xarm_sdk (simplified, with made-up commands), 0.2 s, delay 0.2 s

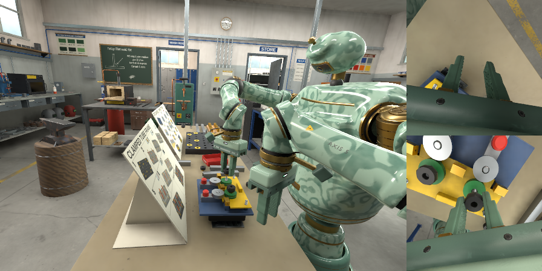R 439 30 969, 0 1 -100, 61 -79 -1, 26. L 402 280 986, 0 2 -100, 83 56 1, 33. Base. Camera 590 623 1264, -9 -96 -27, -100 8 5
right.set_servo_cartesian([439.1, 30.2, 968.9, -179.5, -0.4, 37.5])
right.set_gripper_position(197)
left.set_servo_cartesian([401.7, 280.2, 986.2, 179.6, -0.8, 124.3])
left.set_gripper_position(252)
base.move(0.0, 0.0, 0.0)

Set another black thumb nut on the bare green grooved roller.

right.set_servo_cartesian([439.1, 29.0, 950.3, -179.4, -0.4, 37.5])
right.set_gripper_position(0)
left.set_servo_cartesian([401.8, 280.1, 986.2, 179.6, -0.8, 124.3])
base.move(0.0, -0.1, 0.0)
